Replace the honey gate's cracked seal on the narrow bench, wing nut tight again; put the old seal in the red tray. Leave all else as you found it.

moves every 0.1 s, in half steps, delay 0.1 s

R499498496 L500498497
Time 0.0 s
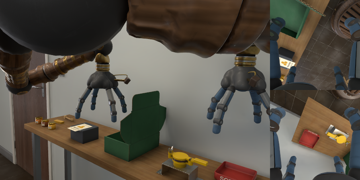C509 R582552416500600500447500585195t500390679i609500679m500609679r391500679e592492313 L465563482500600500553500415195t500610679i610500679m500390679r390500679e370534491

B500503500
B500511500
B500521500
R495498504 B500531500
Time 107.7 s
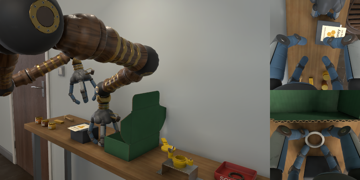C509 R459615531500600500400500492053t500464679i536500679m500537679r463500679e506506446 L429566566525596489514485402069t500544679i544500678m500456678r456500679e327544532

Rt500501500i495500500m500499500r502500500
Rt500506497i491500496m500490496r510500496
Rt500505497i493500496m500491496r509500496
Ri494500497
Rm500494498
Rr504500498
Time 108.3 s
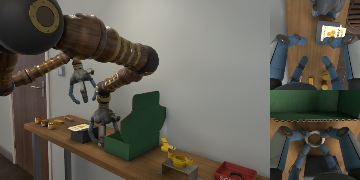C509 R459615531500600500400500492043t500468677i532500677m500531677r469500677e506505446 L429566566525596489514485402069t500544679i544500678m500456678r456500679e327544532

Rt500502500i496500499m500497499r504500499
Ri495500498m500496498r505500498
R500500497t500503499i493500498m500494498r506500498
R500488497t500503499i492500497m500493497r508500497e494490505
R500472497t500503499i491500497m500493497r509501497
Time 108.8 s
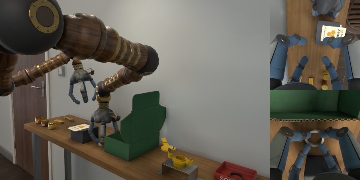C509 R459614531500600500400500492039t500470677i531500677m500529677r469499677e506504446 L429566566525596489514485402069t500544679i544500678m500456678r456500679e327544532

R500464497t500504498i490500496m500492496r510501496
R499468496t500505497i489500495m500491496r511501495
R497480497t500506497i488500494m500490495r512500494
Rt500507497i487500494m500489495r513500494
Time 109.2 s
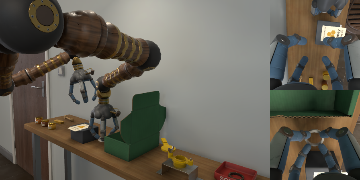C509 R459608531500600500400500492039t500470677i531500677m500529676r469500677e508501445 L429566565525596489514485402069t500544679i544500678m500456678r456500679e327544532

Rt500508496i486500493m500488494r515500493 L499498498
Rt500509496i484500492m500487493r516500492
R500494497i483500492m500486493r517500492
R500474494t500510495i482500491m500485492r518500491
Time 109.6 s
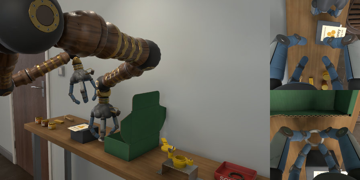C509 R459607531500600500400500492039t500470677i531500677m500529676r469500677e508500445 L429566566525596489514485402069t500544679i544500678m500456678r456500679e327544532

R502450493t500511495i481500491m500484492r519500491e506472500
R503424495t500512494i480500490m500482491r520500490e509452498
R505404493t500513494i479500489r521500489e512446498
R512392492t500514493i478500488m500480490r522500488e515444493
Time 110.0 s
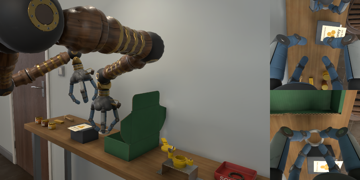C509 R460592531500600501400500493039t500470677i531500677m500528676r469500677e511490444 L429566566525596489514485402069t500544679i544500678m500456678r456500679e327544532

R519390489i477500488m500479489r523500488e518446487
R529386488t500515492i476500487m500478488r524500487e520440483
R537394482t500516492i475500486m500477488r525500486e523446478
R550396481497502500500t500517491i474500485m500476487r526500485e525452474
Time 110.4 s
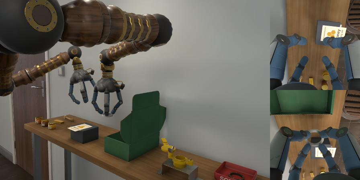C509 R467568528500600501400500493039t500470677i531500677m500528676r469500677e518476438 L429566566525596489514485402069t500544679i544500678m500456678r456500679e327544532

R557400480i473500485m500475486r527500485e525454471
R563404478498502501500t500518490i472500483m500474485r528501483e527452467
R566408473t500519490i471500483r529501483e529456463
R569414464500502500500t500520489i470500482m500472484r530501482e534458453
